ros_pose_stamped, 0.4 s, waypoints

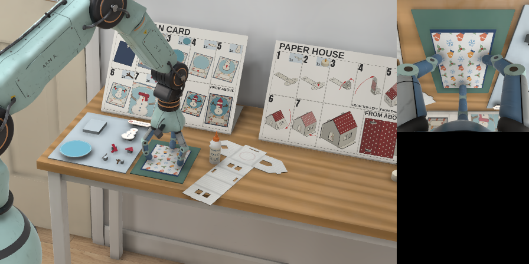R 543 -51 23, 0 0 -100, 17 99 0, 85, tips 0 -52 146, 43 25 146, -43 25 147. Base. Camera -719 -980 1014, 72 47 -50, 57 -82 5
pose: {position: {x: 0.5428, y: -0.0506, z: 0.0233}, orientation: {x: 0.085, y: 0.996, z: 0.001, w: 0.002}}
gripper: {position: 0.0845}
thumb: {thumb_x: 0.0000, thumb_y: -0.0516, thumb_z: 0.1463}
index: {index_x: 0.0425, index_y: 0.0247, index_z: 0.1465}
middle: {middle_x: -0.0434, middle_y: 0.0250, middle_z: 0.1466}
base: {forward: 0.0000, left: 0.0000, turn_left: 0.000}

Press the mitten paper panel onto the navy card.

pose: {position: {x: 0.5420, y: -0.0508, z: 0.0165}, orientation: {x: 0.085, y: 0.996, z: 0.001, w: 0.002}}
gripper: {position: 0.0842}
thumb: {thumb_x: 0.0000, thumb_y: -0.0498, thumb_z: 0.1463}
index: {index_x: 0.0429, index_y: 0.0245, index_z: 0.1464}
middle: {middle_x: -0.0433, middle_y: 0.0249, middle_z: 0.1466}
base: {forward: -0.0001, left: 0.0000, turn_left: 0.000}
